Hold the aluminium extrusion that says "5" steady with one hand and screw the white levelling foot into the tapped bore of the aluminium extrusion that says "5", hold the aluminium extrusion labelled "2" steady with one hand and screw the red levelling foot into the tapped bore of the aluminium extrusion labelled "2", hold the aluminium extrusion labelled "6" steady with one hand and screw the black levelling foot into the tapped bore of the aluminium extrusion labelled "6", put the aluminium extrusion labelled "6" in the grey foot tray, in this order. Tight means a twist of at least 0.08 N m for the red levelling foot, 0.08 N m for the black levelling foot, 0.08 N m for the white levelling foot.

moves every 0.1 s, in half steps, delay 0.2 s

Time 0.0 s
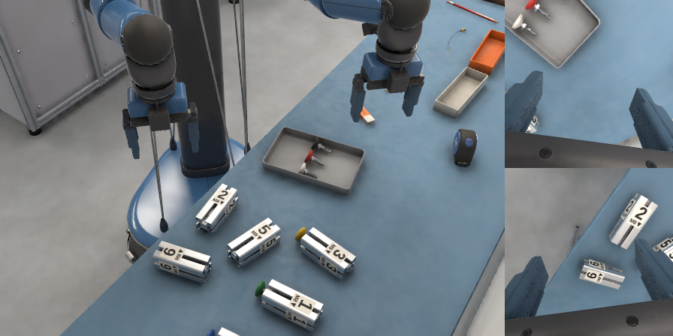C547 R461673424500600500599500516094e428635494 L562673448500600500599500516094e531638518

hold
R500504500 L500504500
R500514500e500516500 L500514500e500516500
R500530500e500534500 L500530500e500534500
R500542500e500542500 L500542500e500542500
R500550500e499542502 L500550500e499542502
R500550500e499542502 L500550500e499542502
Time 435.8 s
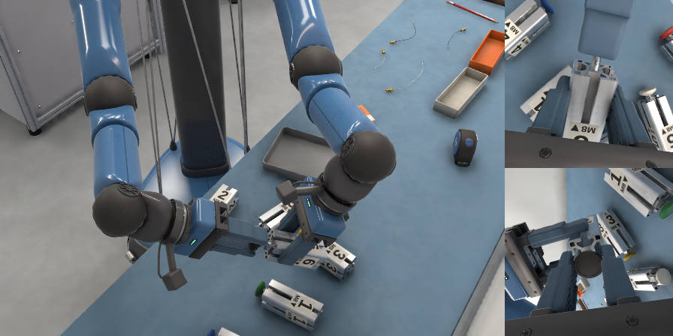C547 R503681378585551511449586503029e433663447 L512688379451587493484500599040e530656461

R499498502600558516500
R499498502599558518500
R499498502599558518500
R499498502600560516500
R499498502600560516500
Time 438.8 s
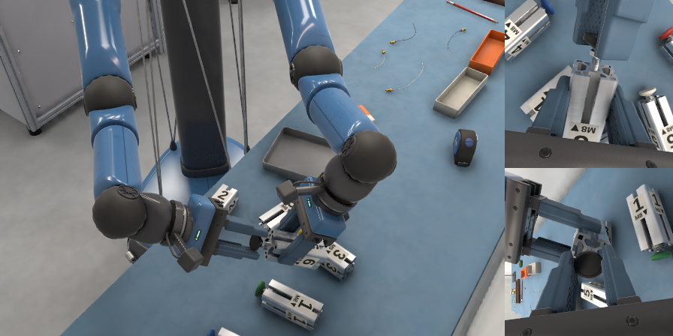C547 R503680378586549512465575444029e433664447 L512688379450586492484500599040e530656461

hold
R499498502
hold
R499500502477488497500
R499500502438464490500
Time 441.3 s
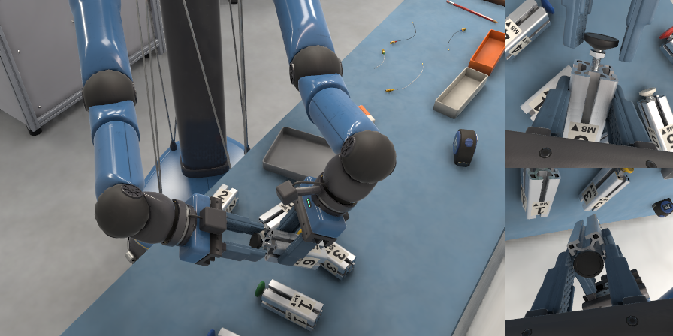C547 R503681378583553514491489599035e434660446 L512688379451587492484500599040e530656461

R500498500400442484500
R499498502400442484500
R499498502400440484500
R500500500400440484500
R500498500423454487500
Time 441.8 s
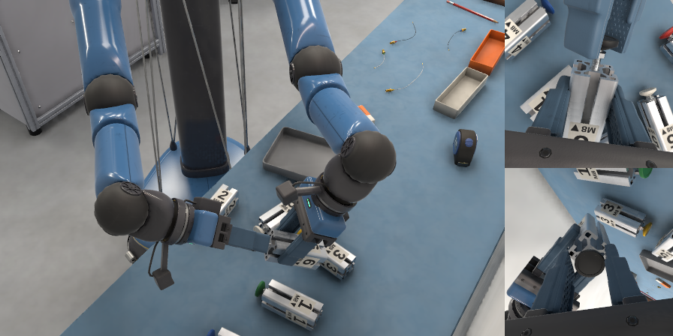C547 R503680378585552511450572548035e433663447 L512688379451587492484500599040e530656461

R500498500464480495500
R499498502492496498500
hold
R500498500500500500500
hold
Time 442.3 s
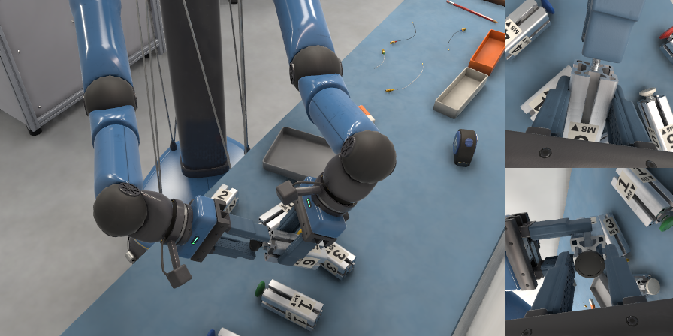C547 R503680377586551511451586487035e433664447 L512688379451587492484500599040e530656461

hold
R501500503500500500492
hold
hold
hold
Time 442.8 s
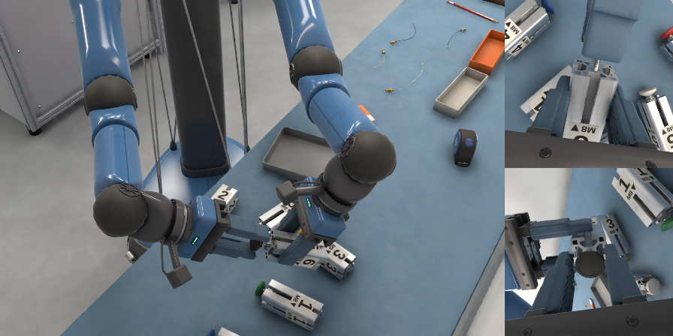C547 R503680377586551511451586486035e433664447 L512688379451587492484500599040e530656461

hold
hold
R499498502523514503500
R499498502564538511500
R499498502589552515500
R499498502598558515500
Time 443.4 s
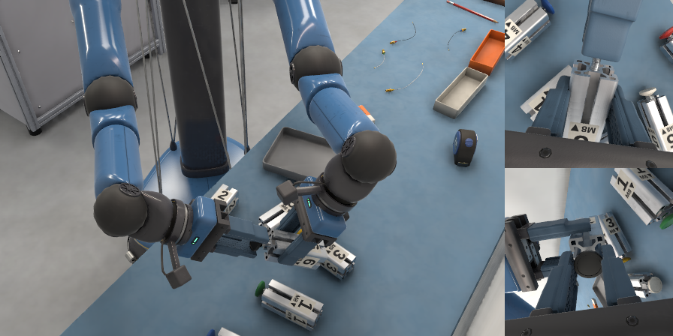C547 R503681378585551511450586489029e433664448 L512688379450587492484500599040e530656461

R499498502600560516500
R499498502600558516500
R499498502600558516500
R499498502600558516500
R499498502600560516500
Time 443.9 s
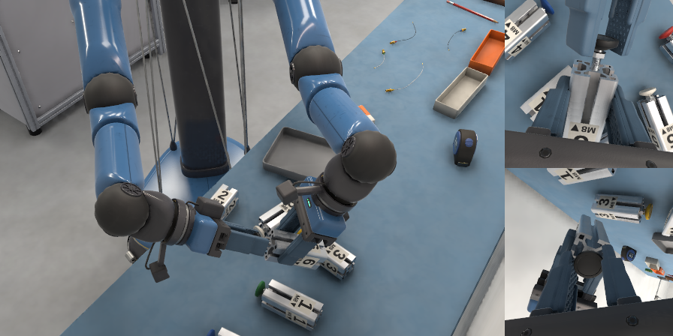C547 R503681378584553512459547578029e434661447 L512688379450586492484500599040e530656461

R499496502600560516500
R499496502600558516500
R502496501600558516500
R502498501600558516500
R499498502599558518500
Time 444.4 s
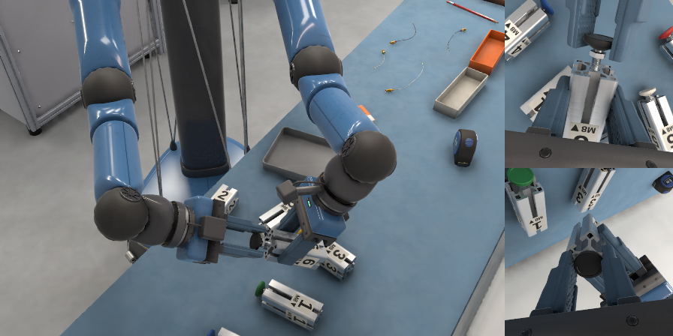C547 R503681378584552516517447583029e434657446 L512687379450586492484500599040e530656461

R499496502599558518500
R500496500600560516500
R502496501598560515500
R500498500599558518500
R500498500600558516500
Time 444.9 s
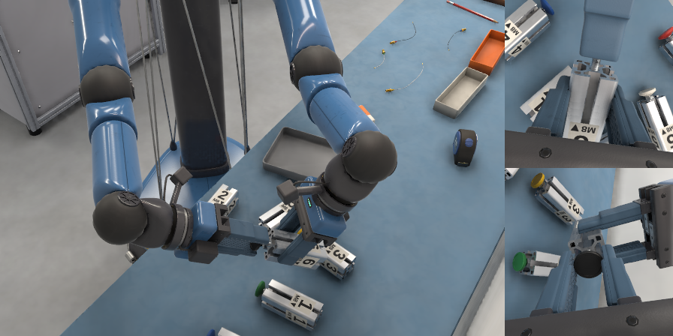C547 R503680378585549517551415488029e433657445 L512687379450586492484500599040e530656461

R500496500600558516500
R499498502600558516500
R500496500600560516500
R500498500600560516500
R500498500600558516500
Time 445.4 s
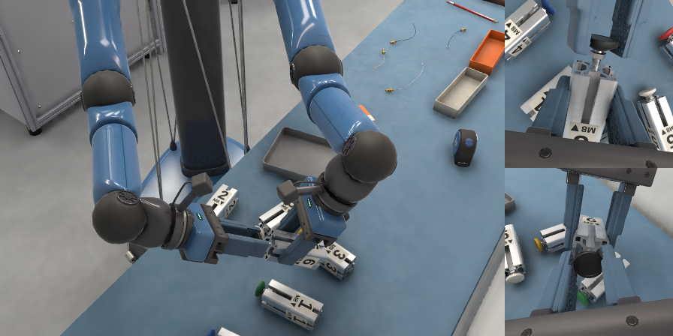C547 R503680378586548515532470410029e433661446 L512687379450586492484500599040e530656461

R500498500598558515500
R500498500600560516500
R500498500577546513500
R500498500535522507500
R499498502508506502500
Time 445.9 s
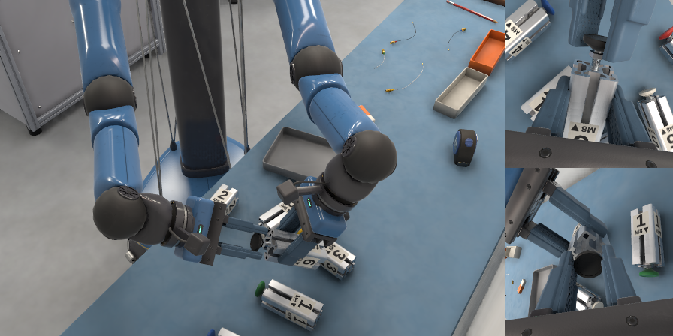C547 R504680378587549512477559423029e433664447 L512687379450586492484500599040e530656461

hold
hold
R500496500500500500506
hold
hold
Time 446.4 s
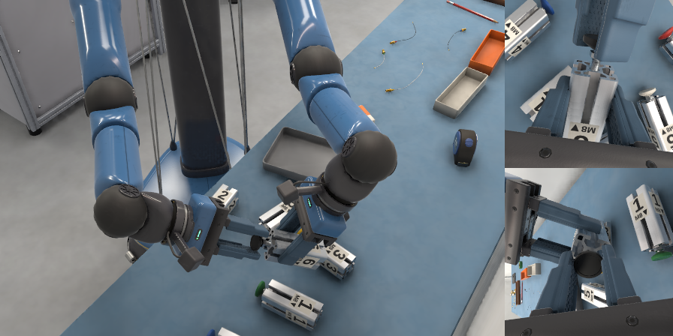C547 R504681378586549511464575445029e433665448 L512688379450586492484500599040e530656461

hold
R499500502477486497500
R499500502436462489500
R499500502409446484500
R499500502402442485500
